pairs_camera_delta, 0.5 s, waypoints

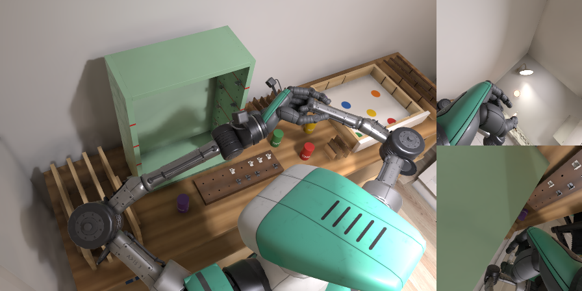R 45 -58 1047, -79 16 -60, -39 63 67, 9, tips 15 30 124, 15 64 126, 6 43 74, -10 40 66, -21 39 60. L 229 -80 761, 98 15 -13, -19 93 -31, 9, tips 15 -30 124, 15 -65 125, 7 -43 74, -10 -40 66, -22 -39 59. Base. Camera 1126, 10 -57 -81

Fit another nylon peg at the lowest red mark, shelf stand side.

R: position x=-46 y=+29 z=+43 rotation rx=-31.0 ry=+7.3 rz=+11.8 grip=+1 index index_x=+0 index_y=+0 index_z=+0 middle middle_x=+0 middle_y=+0 middle_z=+0 ring ring_x=+0 ring_y=+0 ring_z=+0 little little_x=+0 little_y=+0 little_z=+0 | L: position x=+0 y=+0 z=+0 grip=+1 thumb thumb_x=+0 thumb_y=+0 thumb_z=+0 index index_x=+0 index_y=+0 index_z=+0 middle middle_x=+0 middle_y=+0 middle_z=+0 ring ring_x=+0 ring_y=+0 ring_z=+0 little little_x=+0 little_y=+0 little_z=+0 | base forward=+0 left=+0 turn_left=+0.0
